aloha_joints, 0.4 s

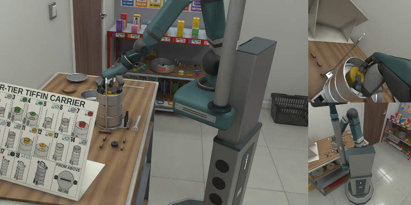R joints -45 7 139 -8 1, 360 320 1047, 5 7 -100, 72 69 9, 3, tips 18 33 106, 19 59 108, 6 43 65. Torso joints 701. Base. Camera -460 1215 1620, 50 -74 -45, -81 -58 6
[-0.780, 0.116, 2.430, -0.140, 0.024, 0.03, 0.018, 0.033, 0.106, 0.019, 0.059, 0.108, 0.006, 0.043, 0.065, 0.701, 0.000, 0.000, 0.000]

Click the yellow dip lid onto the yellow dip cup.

[-0.780, 0.159, 2.434, -0.187, 0.024, 0.00, 0.018, 0.035, 0.105, 0.019, 0.055, 0.107, 0.006, 0.043, 0.065, 0.700, 0.000, 0.000, 0.000]
